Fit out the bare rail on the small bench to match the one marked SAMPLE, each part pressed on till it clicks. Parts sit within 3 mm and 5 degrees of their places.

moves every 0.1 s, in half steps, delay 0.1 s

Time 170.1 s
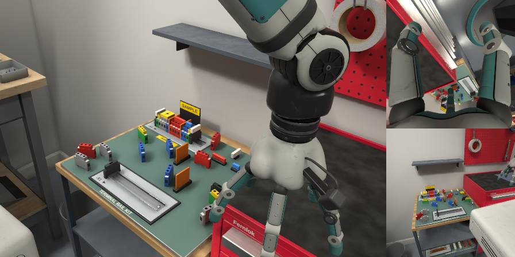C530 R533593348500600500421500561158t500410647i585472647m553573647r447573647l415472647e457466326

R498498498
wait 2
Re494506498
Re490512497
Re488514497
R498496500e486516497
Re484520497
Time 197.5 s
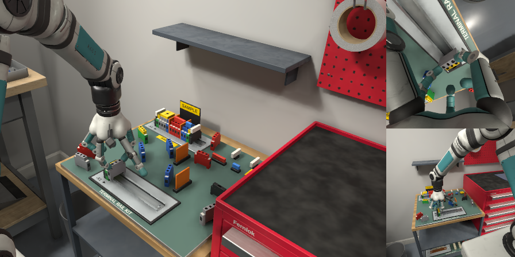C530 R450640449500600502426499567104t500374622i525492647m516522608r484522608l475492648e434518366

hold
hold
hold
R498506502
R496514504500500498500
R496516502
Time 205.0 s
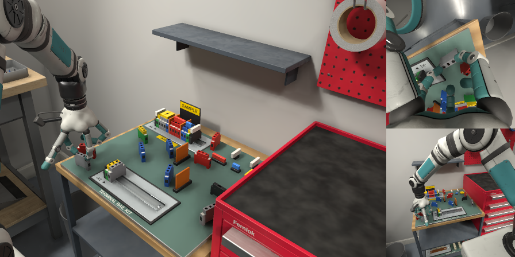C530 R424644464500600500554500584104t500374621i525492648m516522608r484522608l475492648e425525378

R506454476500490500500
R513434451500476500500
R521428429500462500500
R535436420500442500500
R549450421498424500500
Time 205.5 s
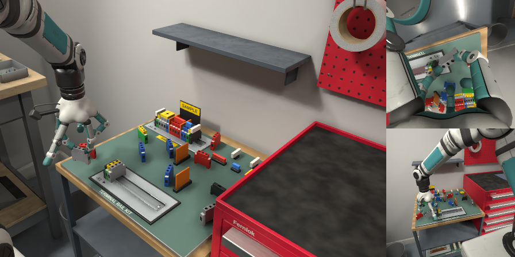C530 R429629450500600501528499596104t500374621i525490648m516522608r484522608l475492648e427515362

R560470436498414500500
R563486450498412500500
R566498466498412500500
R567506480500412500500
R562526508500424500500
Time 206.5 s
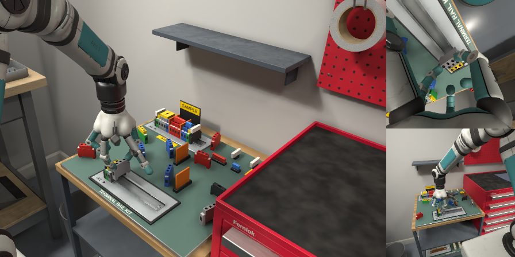C530 R453639446500600499425500567104t500374621i525490648m516522608r484522608l475492648e435517364

hold
hold
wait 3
R496504502502504502500
R492510505504506502500
R494512506
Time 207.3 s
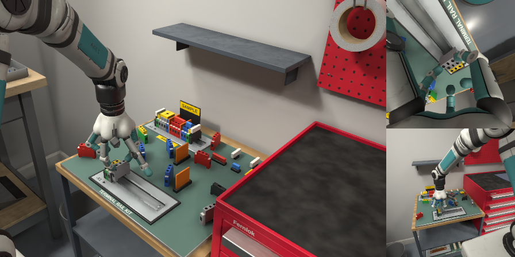C530 R452639446500600500426500568104t500374621i525490648m516522608r484522608l475492648e435517365

R498512500
R500514498500502500500
R500516496
R500516496
R500522496
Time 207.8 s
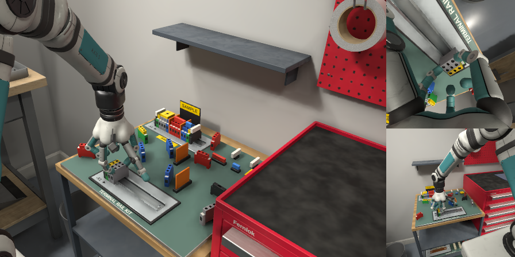C530 R452643448499600501428499569104t500374621i524490647m516522608r484522608l475492647e435519367

R500528496t500501501
R500528496
R500514496
R500498496t500499499
R500488496
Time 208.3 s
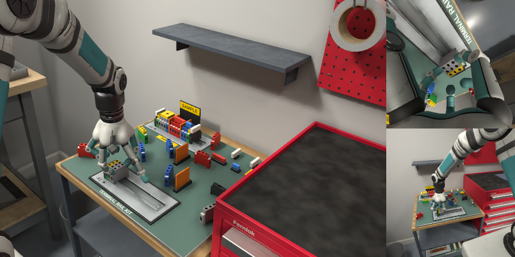C530 R451644447500600501428499569103t500375622i524491646m516522608r484522608l475492647e435519367

R502480496i494500498l506500498
R504472494
R507466492
Rt500501501
hold
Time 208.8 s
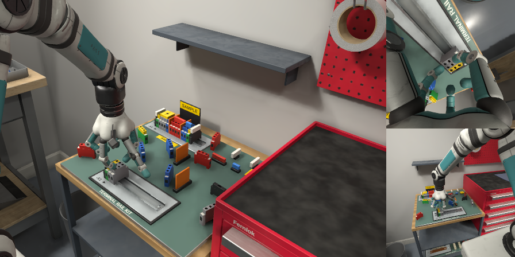C530 R452638447499600501428499569104t500374621i519491645m516522608r484522608l480492645e435517364

R500498498
hold
Rt500499499
hold
Rt500511510i506501501l495500500
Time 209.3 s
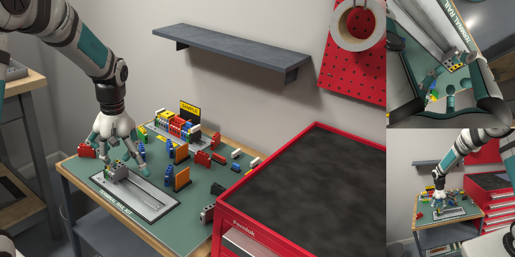C530 R452638447499600501428499569104t500374621i519491645m516522608r484522608l481492645e435517364

Rt500516514i505501500
Rt500516514i505501500l495500500
Rt500515511i505499500l494499501
Rt500516510i506499501l494498501
Rt500516509i506498501l494498501
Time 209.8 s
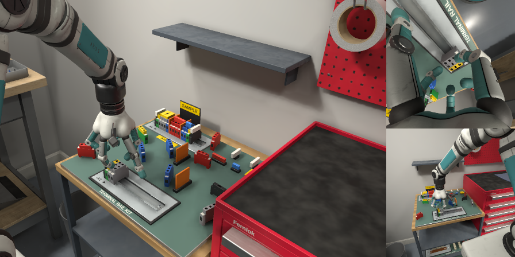C530 R452638447499600501428499569090t500395640i526491645m516522608r484522608l474492645e435517364

Rt500517508i507498501l494498501
Rt500518507i507498501l494498501
Rt500515505
Rt500512503
Rt500508501
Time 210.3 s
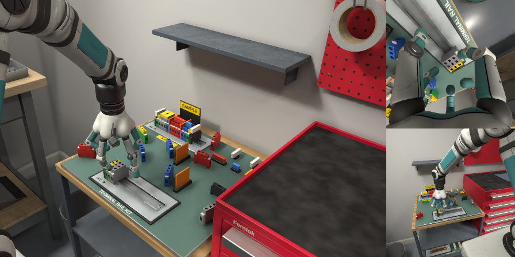C530 R452638447499600501428499569072t500422651i534489646m516522608r484522608l466489647e435517364

Rt500507500
Rt500507500
Rt500508500
Rt500508500
Rt500507499
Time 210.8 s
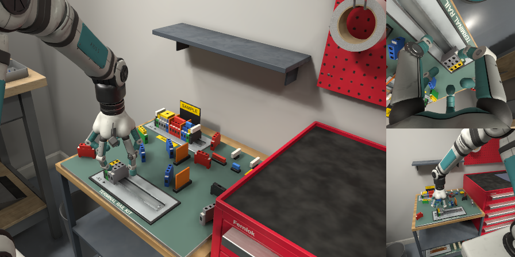C530 R452638447499600501428499569063t500435652i535489647m516522608r484522608l466489647e435517364

Rt500507499
Rt500507499
Rt500507498
Rt500506498
Rt500506498
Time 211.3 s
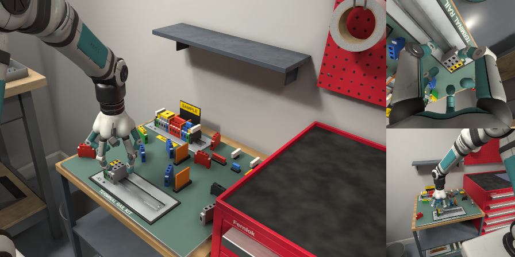C530 R452638447499600501428499569056t500446650i535489647m516522608r484522608l466489647e435517364

Rt500507498
Rt500506498
hold
hold
R517488487
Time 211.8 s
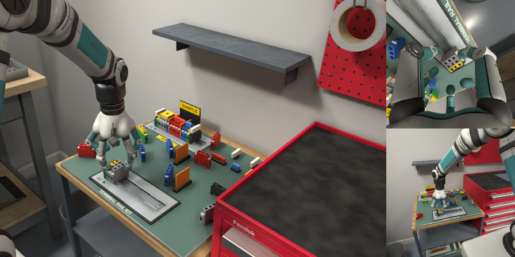C530 R452638447499600501428499569050t500455647i535489647m516522608r484522608l466489647e435517364

R538480476498502498500
R565482460494506496500
R586494448492508495500
R598500440490510493500
R602502441490510493500
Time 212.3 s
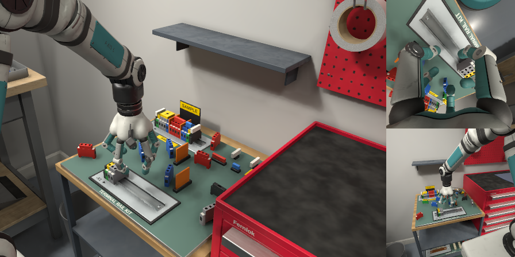C530 R468636438502600497431503572050t500455647i535489647m516522608r484522608l466489647e438516360

R602502441491510491500
R602502439491508491500
R600502439491508491500
R600502441493510491500
R594502444493508491500
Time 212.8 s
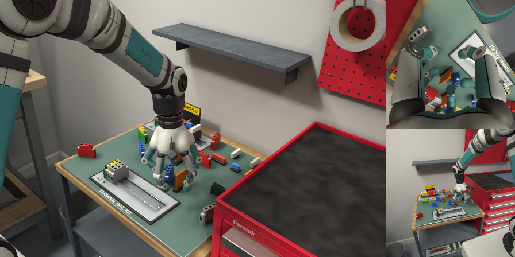C530 R495636423508599489438514577050t500455647i535489647m516522608r484522608l466489647e446516358

R584504449493506491500
R563512462494506494500
R542518475496504496500
R521514485
hold
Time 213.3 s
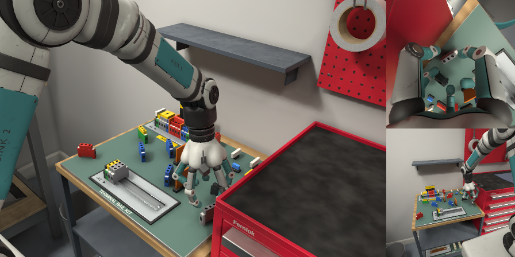C530 R513640413512598483443520579050t500455647i535489647m516522608r484522608l466489647e454519358

hold
hold
hold
R498508498
R498518498
R498524498
